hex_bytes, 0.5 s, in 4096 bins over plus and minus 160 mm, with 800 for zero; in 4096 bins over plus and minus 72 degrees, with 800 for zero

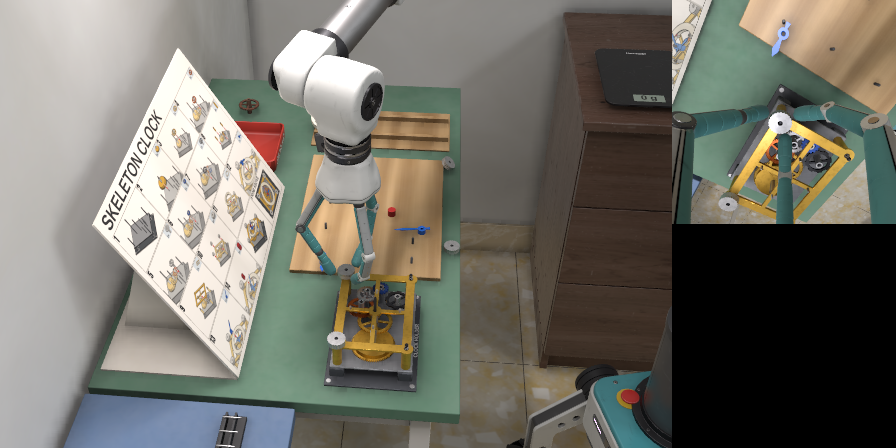R 2 876 935, 0 100 0, 100 0 -9, 28, tips 0 -25 199, 17 8 198, -15 10 198. Base. Camera 946, -1 65 76, 100 2 0

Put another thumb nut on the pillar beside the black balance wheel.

90186B710800800800CD580080E80081E81E8087D1812809800800800
